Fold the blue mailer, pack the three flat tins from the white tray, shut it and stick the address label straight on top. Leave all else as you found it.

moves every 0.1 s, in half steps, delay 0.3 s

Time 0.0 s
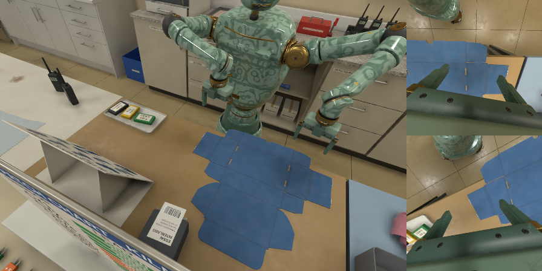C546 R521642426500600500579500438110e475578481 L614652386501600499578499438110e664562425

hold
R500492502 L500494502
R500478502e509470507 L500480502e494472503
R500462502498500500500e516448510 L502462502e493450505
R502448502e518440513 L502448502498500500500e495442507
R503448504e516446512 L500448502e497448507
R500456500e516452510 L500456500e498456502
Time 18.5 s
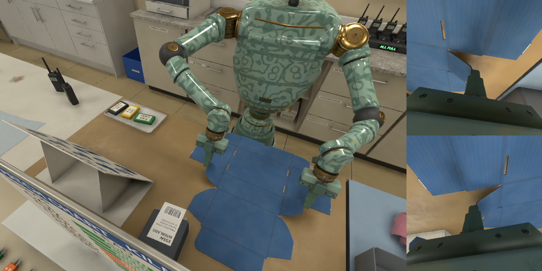C546 R514667371483593468590501457000e478588437 L596668332485593467589498455000e660624395

R577516462504500475500 L425514537524502511500
R563528474497500480500e538528482 L441528535514500512500
R548542481496498486500 L453536523508500511500
R530536485 L470534515
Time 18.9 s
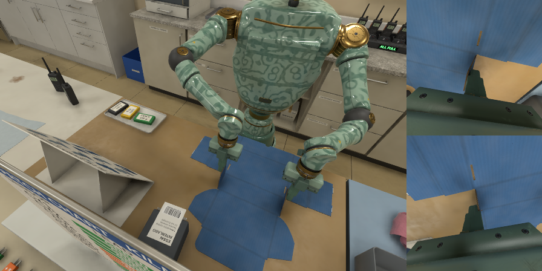C546 R530667363498598478589492456000e488591429 L580669340484598486589508456000e645623392

R519530491498500498500 L483528511
R510522497 L491520507
R504516499 L498516502
R500510500 L500510500
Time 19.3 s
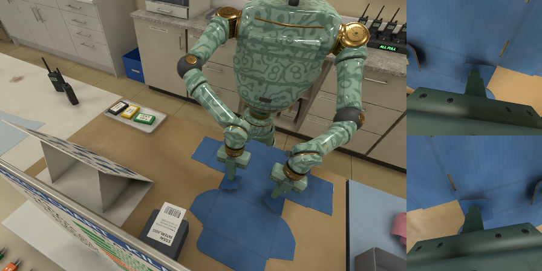C546 R537675360504597477589486457000e494596427 L573676343479597489589514456000e640625394

hold
hold
R496462501 L513464494500500498500
R492420503502498502500 L529422490
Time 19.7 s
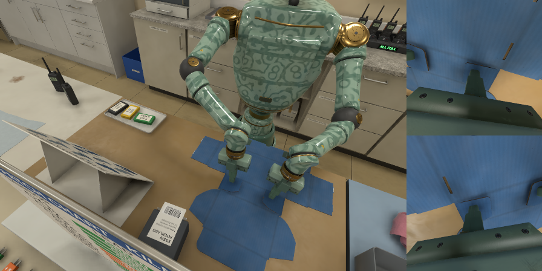C546 R538677360504597476589486457000e495598427 L572678344479597489589514456000e640625395

R480398517503498508500 L547400487497500492500
R469410539508500511500 L560412497496500488500
R472446571511500508500 L574446521500500486500
R482484598515500504500 L588484546506500487500
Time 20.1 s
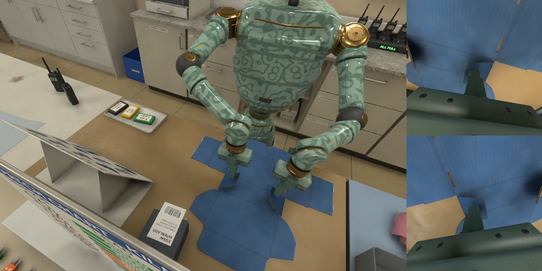C546 R536664361502597478590488457000e491590427 L578665342481598488589512456000e645622392

R490506613514500500500e453482535 L594508563508500489500
R495514616514500500500 L595516569510500488500
R497518616514500500500 L593520571510500488500
R497520616516500500500 L593522569510500488500
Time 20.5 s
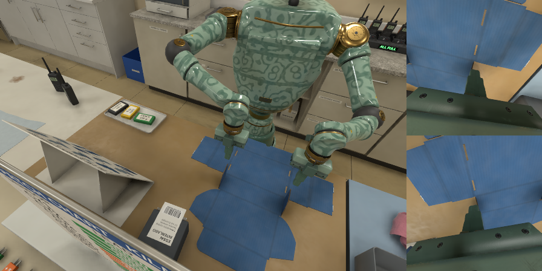C546 R532658379499599485590494457000e481582433 L594659349489599490590505457000e660620392

R499522615516498498500 L591524569511502490500e582498536
R498528611514496498500 L587530568511506490500e577500541
R500538595510490499500 L574538560509510493500e563504545
R503546574506486501500 L556546548505514495500e549508543
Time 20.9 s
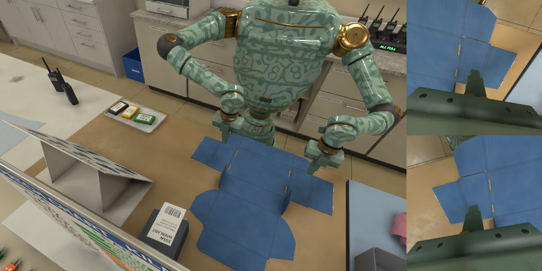C546 R531662403500600495590498457000e473583441 L613664364496600496590501456000e678620399

R504548554504484501500 L540550537502516498500
R503546536502484500500 L526548524502516498500
R501538520 L514538514
R501530510500496500500 L507530507500504500500
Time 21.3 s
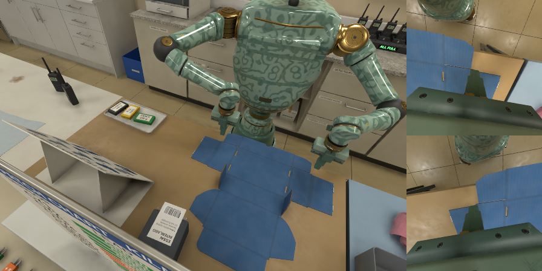C546 R532672419500600499594500465000e470589445 L625673374500600500586500448000e689622408

R501524504 L502522502
R500518502 L500518502
R500510500 L500510502
L500508502
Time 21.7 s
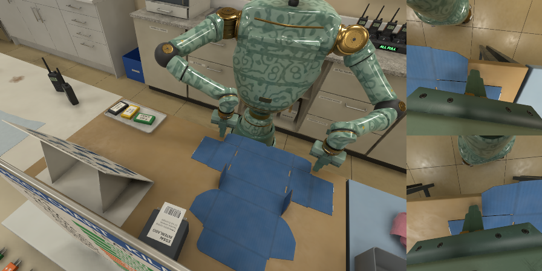C546 R532679421500600500595500470000e471594446 L628680376500600500583500444000e690624412

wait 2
R504504499 L498506502
R506502499 L496504503
R510502497 L495504505
R512502496 L493502505
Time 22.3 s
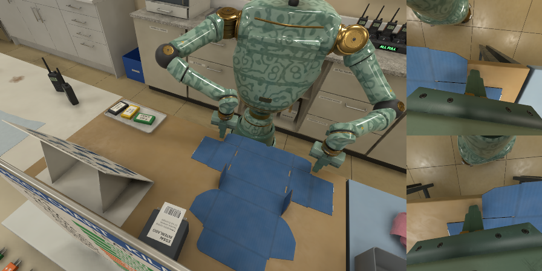C546 R532679421500600499595500470000e471594446 L627680376500600500583500444000e690625412

R512500496 L489502508
R510500497 L489502508
R506500497 L491502505
R504500497 L492500503
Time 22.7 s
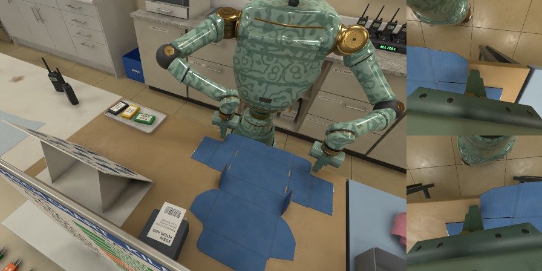C546 R533679421500600500595500470000e472594444 L627680376501600500583499444000e690625411

R504494497492500501500 L492496503495500507500
R504488497482500505500 L492488503486500512500
R506480497467500511500 L493480505473498520500
R510470497456502515500 L489472510461494526500
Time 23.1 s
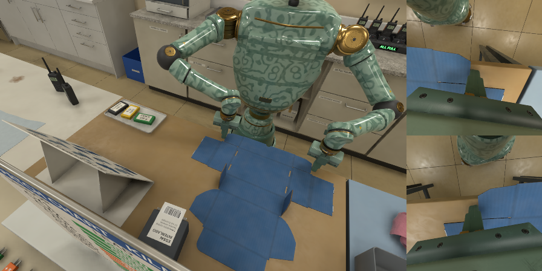C546 R534679421499600500595500470000e473594444 L626680377500600499583499444000e690625412

R521458491455512513500 L482460513463488526500
R530454485465520509500 L470454517473482520500e515508532
R543458477484516502500 L455460523490484512500
R556468471503510495500 L442470531507490503500
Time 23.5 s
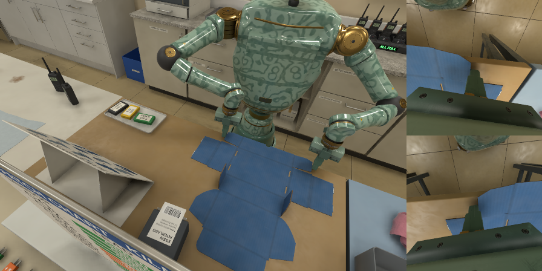C546 R535675420490597476595501467000e474595442 L625676377488597477585498447000e699623420

R572486465519504481500 L427486539530498498500
R583504461531498467500 L415506543548502497500
R574510465535496462500 L424508534550504497500
R565518472531496463500 L434516532544504497500
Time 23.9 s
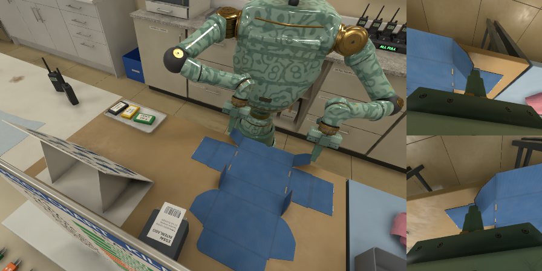C546 R544666417485595471590501456000e483593433 L617667382486595471590500457000e690629416

R553530478516498473500 L450528528528502500500
R540538482 L462536520513502504500e466528513
R525534488499500494500 L478534513e479528523
R514526496 L489526508500500502500e489520518
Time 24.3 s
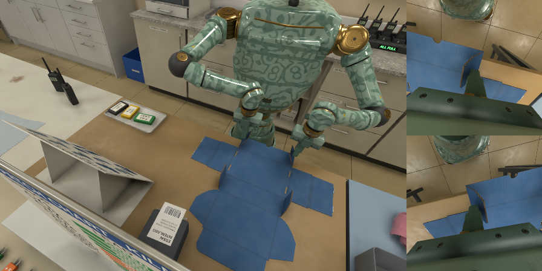C546 R558669409509599494590489457000e486598432 L602671389489599503590511457000e675632407

R506520499 L494520503
R502518500 L498518502
R500510500 L500510500
hold
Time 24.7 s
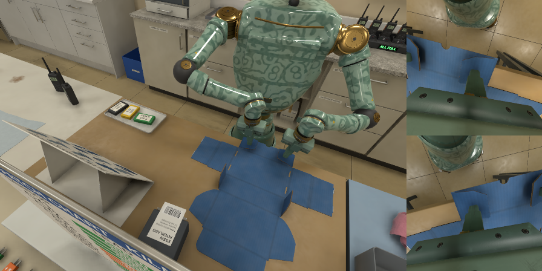C546 R563676407513599494589486457000e489603432 L598677391488599506589514457000e672636411

hold
R494462501 L507462495
R484420502503500504500 L516420487499500496500
R469398507503500508500 L531398477497500492500
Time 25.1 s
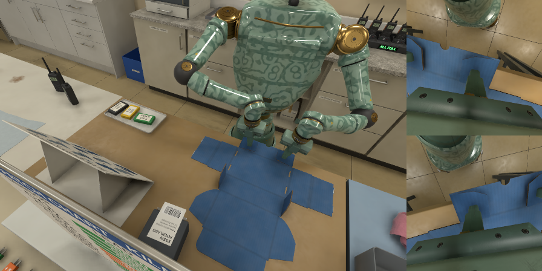C546 R563677407513599493589485457000e489604432 L598678391487599506589514457000e672636411

R452406515506500511500 L544406471494502489500e524428446
R425432513506500511500 L557432449494502489500e529440465
R402462508508500511500 L564462428496500488500e532456483
R391488504508500511500 L568488415496498488500e528472496
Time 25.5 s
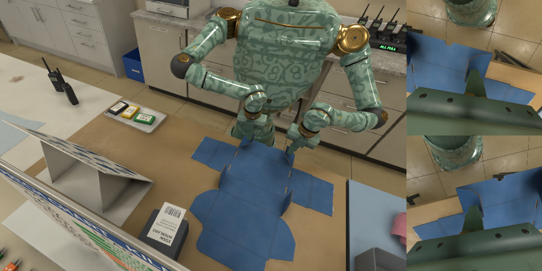C546 R558662408510599495590489457000e484590432 L602663388490599504589510457000e676624401

R389502500505500509500 L566504413497500490500e521488503
R391518498 L564518414e514504510
R394530498 L560530412498500498500
R398538495 L556538413
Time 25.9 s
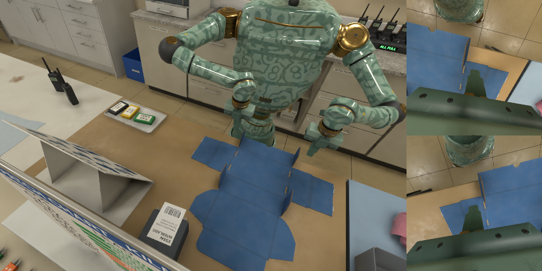C546 R538655410503600499590497457000e472584443 L615656372498600501590502456000e681618399

R400542493 L554542415
R410546493500496502500 L549546422496506499500
R424550493500490502500 L541552433496512499500
R448554492500482500500 L525556452498516498500
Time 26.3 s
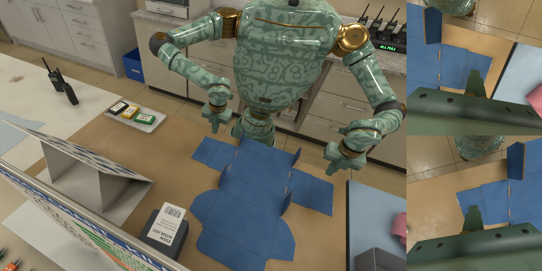C546 R516662408501600499590499457000e463587457 L628663354499600501590501456000e681621401

R470554490500480500500 L511554468498518500500
R487544494500486500500 L502544484496514501500
R496530499 L499532494
R500522502 L500522500498502498500
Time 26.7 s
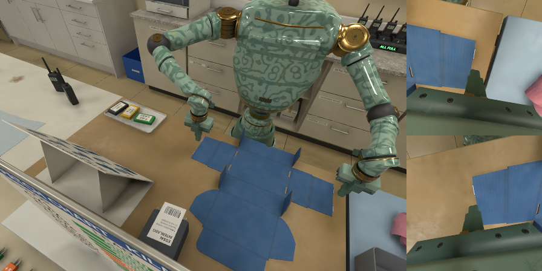C546 R502673406501600500594499465000e462593461 L635674342500600502586501448000e675625401

R500516502 L500518502
R500510500
hold
hold
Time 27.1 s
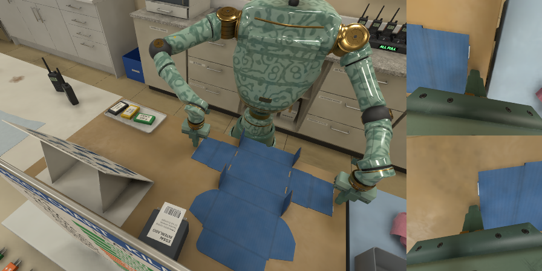C546 R501679406500600500595500469000e463595460 L635680341500600501583500444000e673626402

R500504500 L498506502
R500502500 L497504505
R502500498 L495502507
R504500497 L491502507
R508500497 L491502505
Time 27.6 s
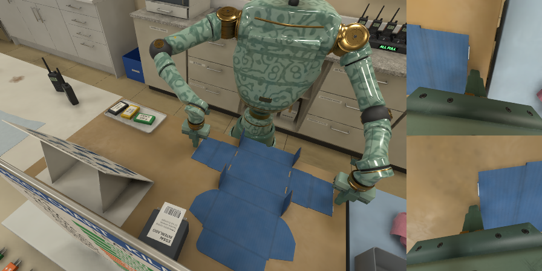C546 R501679406500600500595499469000e463596460 L635680341501600500583499444000e673627402

R508500497 L491502505500500502500
R506500497
R504500497498500500500 L495500505
R504496497492500501500 L494496503495500505500
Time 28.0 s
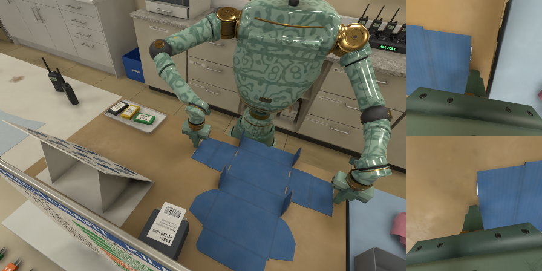C546 R501679405500600500595500469000e463596459 L634680341501600500583499444000e673627402

R504490497484500504500 L494490503487500510500
R506482499473500508500 L493482505478500517500e538516537
R510474499463500512500 L491476505469498525500
R516466496459508512500 L485466508465492525500
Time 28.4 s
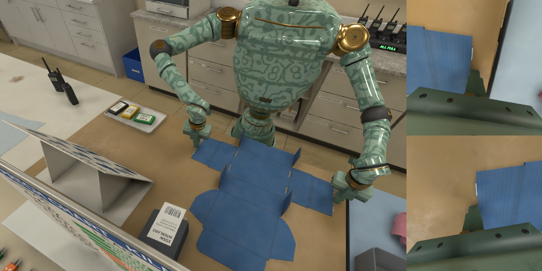C546 R501679405499600497595500469000e462595461 L634680341499600497583499444000e676627404

R523460491461516512500 L479458511467484523500
R532456485475516508500 L468458517480482515500
R542460482490514501500 L459464522495486507500
R555470474507508493500 L446472528510494499500
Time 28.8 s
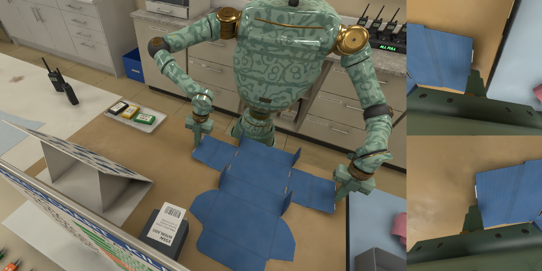C546 R502673405489596473594501465000e460596466 L633674342486596474586498448000e686630414

R564480468520502487500 L434484534523500494500
R568488468532500481500 L428494535537502488500
R562482469539500478500 L439482525542500482500
R564464470535500479500 L440462529536500483500
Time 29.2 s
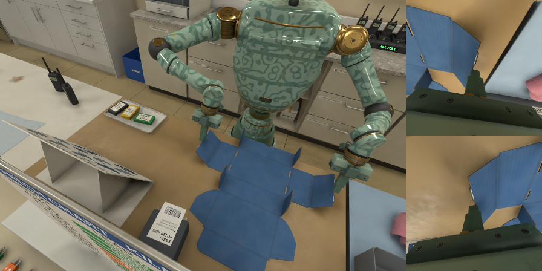C546 R510664401485595472590501456000e464594457 L625665347487595471590498456000e681630410

R568452470526500484500 L436450534527502488500
R572456467 L433456536515502494500e449466459
R574468465504500497500 L431468537e452480475
R575484463 L425482537e451492483
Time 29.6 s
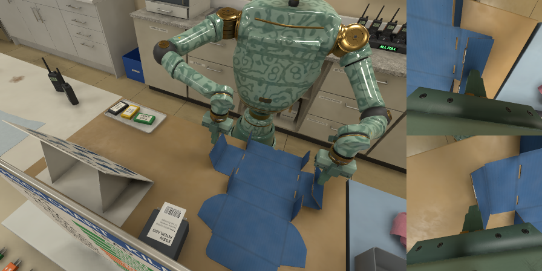C546 R523660395498600496590500456000e473589442 L612661353499600496590499456000e668623396

R572494465 L429492537e452498489
R545500479 L453498523
R517500491
L498500502
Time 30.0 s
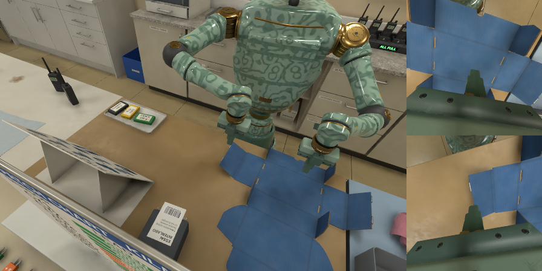C546 R539654387500600500590500456000e485587431 L597656360500600500590500456000e657620391

hold
R496498503 L502502500500500500531
R485498506494498501500 L514512488
R471500510490496503500 L528524474500502500540
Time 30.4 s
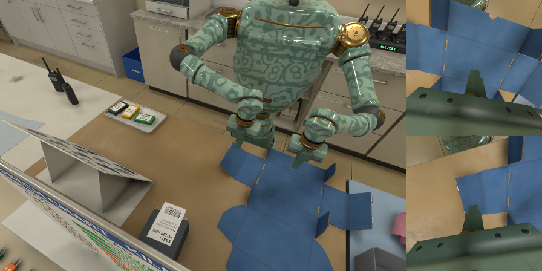C546 R543654385500600500590500456000e487588429 L593656362500600500590500456000e656620391

R464500514491496505500 L534530469500504500531
R464500514491496505500 L535532466498504500540
R464500514488496504500 L536532468498504500532
R464500514488494504500 L534536469498504500514
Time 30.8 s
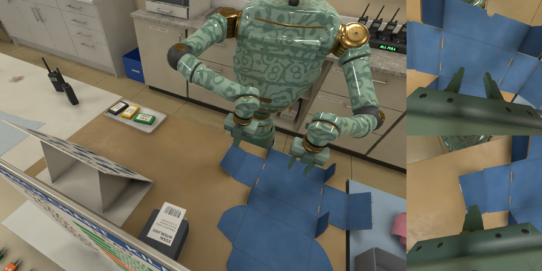C546 R539654387499600496591499458000e482587433 L597659358500600501589500455060e657623393

R464500514489494506500 L523550478e495528521
R466500513491496505500 L512564488500502500500
R464500514491496505500 L504558497
R464498514489496506500 L500544500
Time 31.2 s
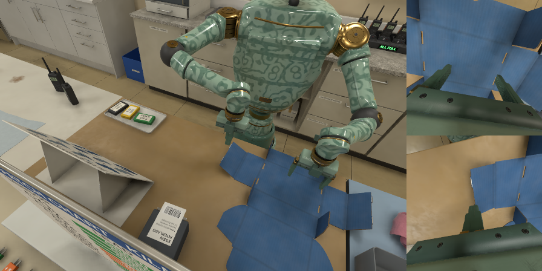C546 R531654389496599487592499461000e475587439 L604667352500600500588500452100e658627397

R464500514488496504500 L500532502
R468500513490496503500 L500524500
R481500509
R490500503 L495508505
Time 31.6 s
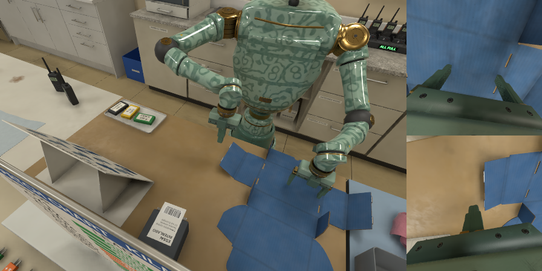C546 R523654392492597479593500464000e469588446 L605678351500600501588500452100e657631400

R483506507 L478508515500498502500
R468512515 L460508530500496502500
R456514519 L447508540502494502500
R456514519 L443508541502494502500
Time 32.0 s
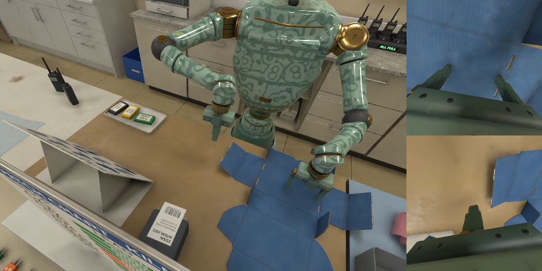C546 R519655393492597476594500465000e467588450 L604680351501600500588499452100e656631400

R510498497 L501500496500500500500
L502500498500500500500
hold
hold
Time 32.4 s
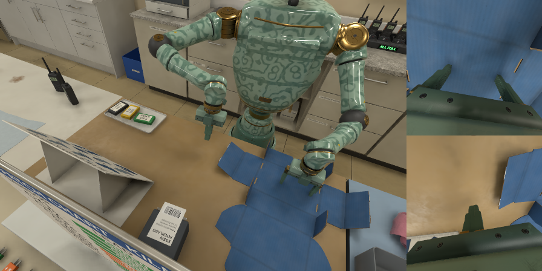C546 R511657397491597476594500465000e464589455 L599680354501600500588499453100e654632401

hold
R500498500
L504496499500500500486
L511482490498502502500
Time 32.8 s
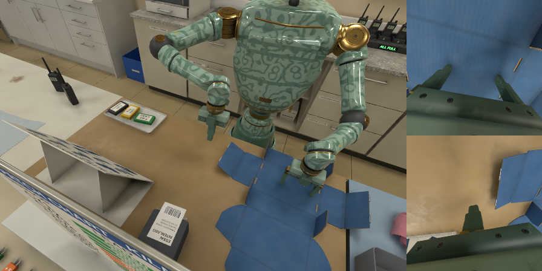C546 R515656395491597476594500465000e465589453 L600680354501600499589499453100e654632401

L522468474493502505467
L540476443480502513500
L552490415467500521472
L550498402461500522500
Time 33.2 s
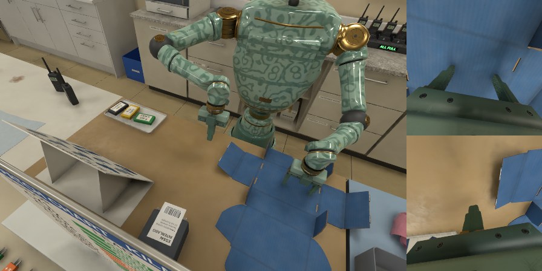C546 R515656395491597476594500465000e465589453 L601677352500600498588500453072e656631400

L538498403464500517500
L512498419477500511497
L487500437489500506495
L472502446
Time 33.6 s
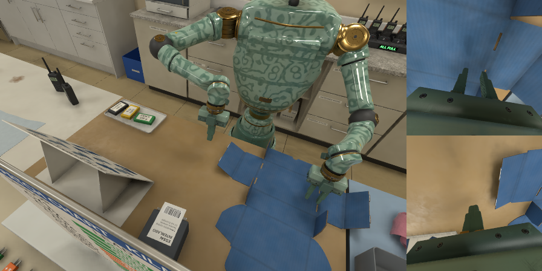C546 R515656395491597476594500465000e465589453 L611675335487596477588501452029e665631402

L473502452498500500488
L483500470
L492498489498498500488
hold
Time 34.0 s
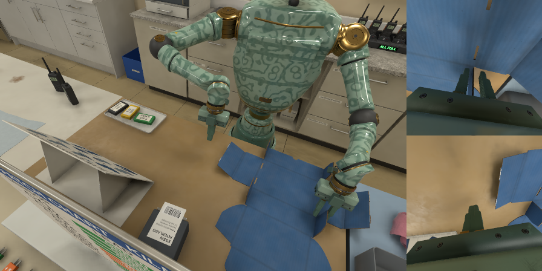C546 R515656395491597476594500465000e465589453 L608676322483594470588501452012e657627397

L498498500500500500500
hold
hold
hold
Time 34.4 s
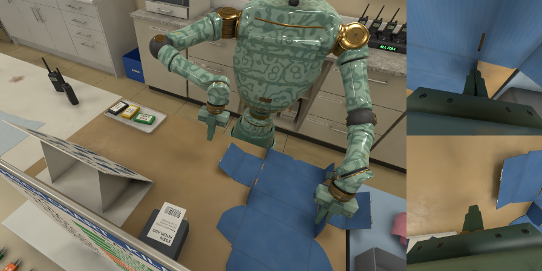C546 R515656395491597476594500465000e465589453 L607676319483594470588500453002e655627396

hold
hold
L500498502
hold
L502498502
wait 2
R485506510 L482498517500498500500
R471512521 L465498534
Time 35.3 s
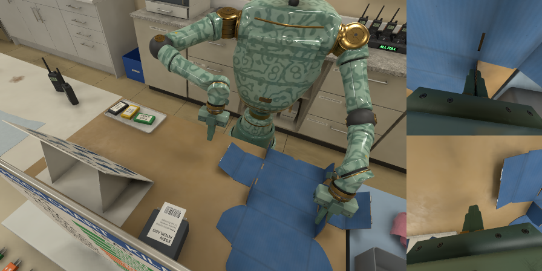C546 R515656395491597476594500465000e465589453 L607676319483594470588500452002e656627396

R464514528 L454498543500496500500
R463512526 L456498543500496500500
R467512525500502500500 L458498541500496500500
R467514525 L458498543500496500500
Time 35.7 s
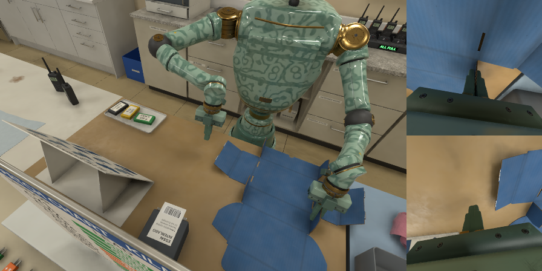C546 R510658398491597476594500465000e462590459 L601676325484594470589500454002e654629398

R465514525 L456498543
R463514526 L456498543500498500500
R465514523 L456498541500496500500
R467512523 L459498538500496500510
